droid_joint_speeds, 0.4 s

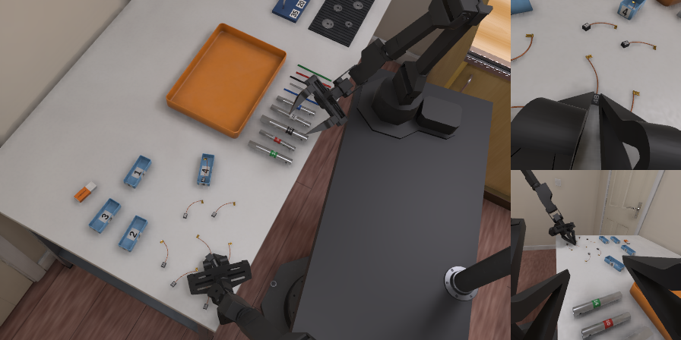R joints 24 -11 160 138 52 -2, 310 -241 162, 53 81 -23, 82 -43 38, 66. L joints 38 25 120 119 14 46, 416 136 13, 39 -57 -73, -83 -55 -1, 8. Camera 312 449 1226, 6 -44 -90, -95 -30 8

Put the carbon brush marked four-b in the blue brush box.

[0.00, 0.00, 0.00, 0.00, 0.00, 0.00, 0.00, 0.00, -0.10, 0.00, -0.12, -0.03, 0.16, 1.00]
